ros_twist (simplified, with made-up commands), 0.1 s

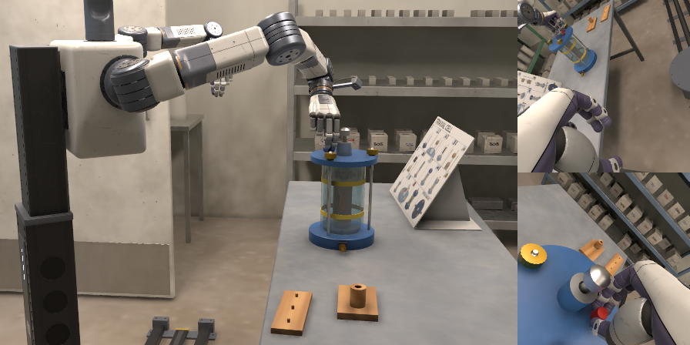R 576 -231 256, -9 -9 -99, -38 -92 12, 8, tips 15 34 124, 24 56 125, 6 57 125, -10 43 55, -22 42 51. L 564 456 333, 0 0 -100, 11 99 0, 39, tips 15 -20 125, 23 -73 125, 7 -74 125, -10 -40 66, -21 -39 59. Base. Camera -369 -1624 577, 46 86 -23, 88 -47 0

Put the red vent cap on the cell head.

right_twist: {linear: {x: 0.000, y: 0.000, z: 0.000}, angular: {x: 0.00, y: 0.00, z: 0.00}}
right_gripper: {position: 0.000}
right_thumb: {thumb_x: -0.010, thumb_y: -0.070, thumb_z: 0.020}
right_index: {index_x: 0.010, index_y: 0.030, index_z: 0.020}
right_middle: {middle_x: 0.000, middle_y: 0.030, middle_z: 0.020}
right_ring: {ring_x: 0.000, ring_y: 0.000, ring_z: 0.000}
right_little: {little_x: 0.000, little_y: 0.000, little_z: 0.000}
left_twist: {linear: {x: 0.000, y: 0.000, z: 0.000}, angular: {x: 0.00, y: 0.00, z: 0.00}}
left_gripper: {position: 0.039}
left_thumb: {thumb_x: 0.000, thumb_y: 0.000, thumb_z: 0.000}
left_index: {index_x: 0.000, index_y: 0.000, index_z: 0.000}
left_middle: {middle_x: 0.000, middle_y: 0.000, middle_z: 0.000}
left_ring: {ring_x: 0.000, ring_y: 0.000, ring_z: 0.000}
left_little: {little_x: 0.000, little_y: 0.000, little_z: 0.000}
cmd_vel: {linear: {x: 0.000, y: 0.000}, angular: {z: 0.00}}
